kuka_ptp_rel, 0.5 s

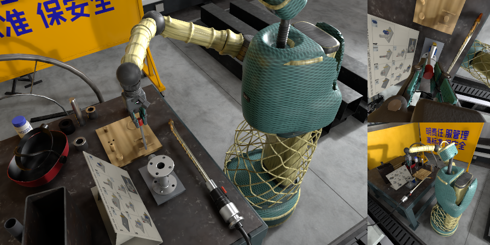R joints 113 20 85 87 111 94 -31, 752 59 383, 0 0 -100, -99 -13 0, 22. Torso joints 608. Base. Camera 852 954 1226, -22 -67 -71, -93 37 -6

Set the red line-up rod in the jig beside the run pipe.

PTP_REL {A1 1.14, A2 -7.50, A3 2.08, A4 0.86, A5 2.03, A6 -0.92, A7 8.59}
GRIP(0.0)
